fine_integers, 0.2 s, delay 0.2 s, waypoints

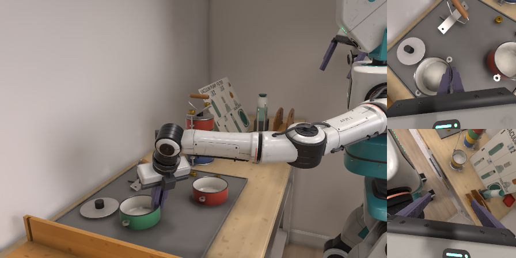R 198 -265 1198, 34 20 -92, 78 -61 15, 128. L 615 505 902, 36 -29 -89, -62 -78 0, 7. Base. Camera 179 1194 1376, 40 -87 -30, -91 -41 -2
19777,-26494,119817,-27211,-13733,-6229,12800,61505,50491,90196,27419,-9608,6664,716,0,0,0

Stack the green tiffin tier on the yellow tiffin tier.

19829,-26444,119843,-27186,-13776,-6206,12800,61506,50469,91298,27455,-9600,6641,90,0,0,0
